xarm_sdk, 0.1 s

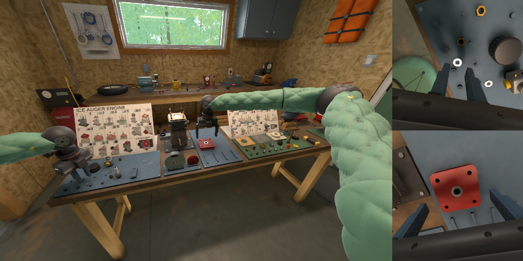R 801 -268 80, 0 0 -100, -8 -100 0, 110. L 661 352 46, 0 0 -100, 86 -51 0, 28. Base. Camera 150 -23 518, 83 -23 -50, -26 -97 0
right.set_servo_cartesian([800.5, -268.1, 80.1, 179.9, -0.2, -4.7])
right.set_gripper_position(850)
left.set_servo_cartesian([661.5, 352.1, 46.2, 179.9, 0.0, 59.6])
left.set_gripper_position(216)
base.move(0.0, 0.0, 0.0)

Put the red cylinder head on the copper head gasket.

right.set_servo_cartesian([800.4, -267.0, 72.0, 180.0, -0.3, -4.6])
left.set_servo_cartesian([661.3, 352.3, 46.3, 179.9, 0.0, 59.6])
